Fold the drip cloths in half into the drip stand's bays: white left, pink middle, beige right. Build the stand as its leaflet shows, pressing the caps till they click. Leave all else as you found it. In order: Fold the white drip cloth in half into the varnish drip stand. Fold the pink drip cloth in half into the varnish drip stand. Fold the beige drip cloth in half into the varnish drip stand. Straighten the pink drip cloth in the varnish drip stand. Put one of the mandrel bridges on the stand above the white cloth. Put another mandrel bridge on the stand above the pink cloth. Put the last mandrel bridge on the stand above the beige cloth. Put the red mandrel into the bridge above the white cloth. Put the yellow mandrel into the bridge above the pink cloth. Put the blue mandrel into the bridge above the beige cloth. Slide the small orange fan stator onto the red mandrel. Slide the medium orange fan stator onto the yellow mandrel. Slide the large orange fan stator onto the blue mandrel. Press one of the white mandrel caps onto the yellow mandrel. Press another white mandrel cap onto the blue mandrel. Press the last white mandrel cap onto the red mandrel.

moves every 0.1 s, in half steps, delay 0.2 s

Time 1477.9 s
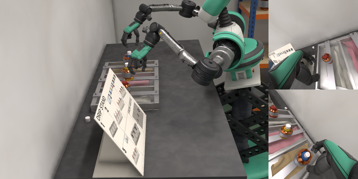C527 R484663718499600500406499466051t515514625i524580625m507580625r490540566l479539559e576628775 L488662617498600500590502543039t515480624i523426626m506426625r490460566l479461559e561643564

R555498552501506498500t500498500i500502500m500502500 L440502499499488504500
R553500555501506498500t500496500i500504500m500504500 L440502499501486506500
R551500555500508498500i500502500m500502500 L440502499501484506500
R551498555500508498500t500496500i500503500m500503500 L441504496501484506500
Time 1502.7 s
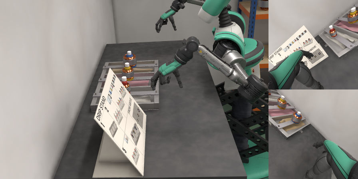C527 R539663774500600501401500488096t515488623i524604625m506606625r490540566l479539559e638644805 L523661568500600500600500495096t515513623i524394624m507394625r490460566l478461560e612664556

hold
hold
hold
hold
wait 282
done
